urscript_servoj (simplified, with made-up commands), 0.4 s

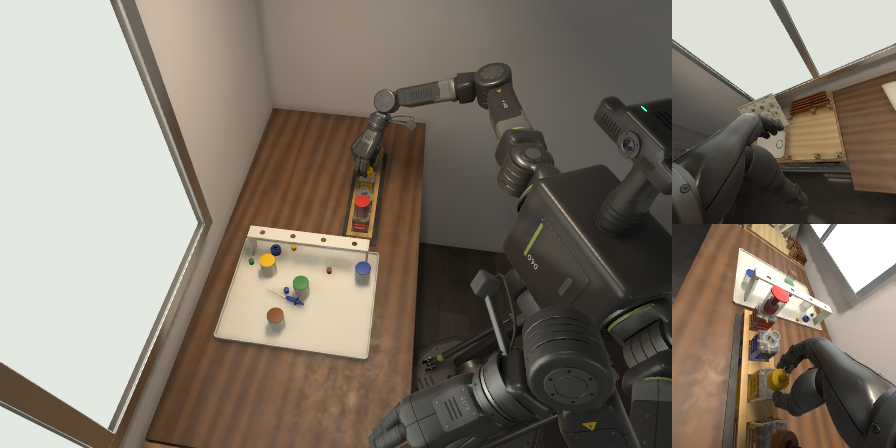R joints 92 110 -112 83 132 -57 -82, 232 -617 120, 0 0 -100, 82 57 0, 31, tips 11 24 124, 24 69 125, 7 70 126, -10 43 56, -22 41 51. L joints 109 39 -54 87 73 -113 40, 478 234 561, 0 0 -100, -100 0 0, 96, tips 15 12 123, 21 -106 124, 4 -106 125, -13 -107 122, -28 -104 102. Torso joints 353. Base. Camera 618 339 1154, -17 -59 -79, -96 28 0
right: servoj([1.6040, 1.9269, -1.9618, 1.4400, 2.3015, -1.0010, -1.4230])
right: rq_move(172)
right: set_thumb([0.011, 0.024, 0.124])
right: set_index([0.024, 0.069, 0.125])
right: set_middle([0.007, 0.070, 0.126])
right: set_ring([-0.010, 0.043, 0.056])
right: set_little([-0.022, 0.041, 0.051])
left: servoj([1.9043, 0.6801, -0.9402, 1.5171, 1.2786, -1.9708, 0.6967])
left: rq_move(0)
left: set_thumb([0.015, 0.012, 0.123])
left: set_index([0.021, -0.106, 0.124])
left: set_middle([0.004, -0.106, 0.125])
left: set_ring([-0.013, -0.107, 0.122])
left: set_little([-0.028, -0.104, 0.102])
set_torso([0.353])
set_base([0.000, 0.000, 0.0000])

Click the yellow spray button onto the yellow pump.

right: rq_move(151)
right: set_thumb([0.015, 0.020, 0.124])
right: set_index([0.023, 0.073, 0.125])
right: set_middle([0.007, 0.073, 0.126])
right: set_ring([-0.010, 0.041, 0.065])
right: set_little([-0.021, 0.039, 0.056])
